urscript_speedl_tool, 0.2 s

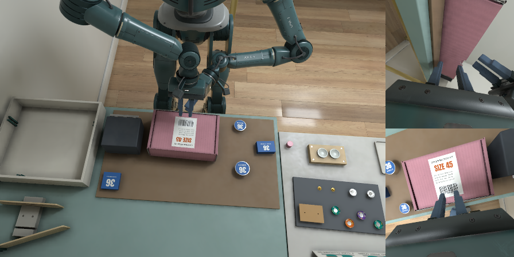R -11 809 442, -4 93 -37, -99 -1 10, 21. L -2 877 503, -56 23 -80, -3 -97 -25, 34. Base. Camera 926, 1 90 43, 100 -2 0

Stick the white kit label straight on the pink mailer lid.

speedl(in_tool([0.062, 0.090, -0.148, 0.01, 0.02, 0.00]), a=5) # right
rq_move(114) # right
speedl(in_tool([0.021, 0.000, -0.071, 0.04, -0.38, 0.07]), a=5) # left
rq_move(139) # left
set_base([0.000, 0.000, 0.00])
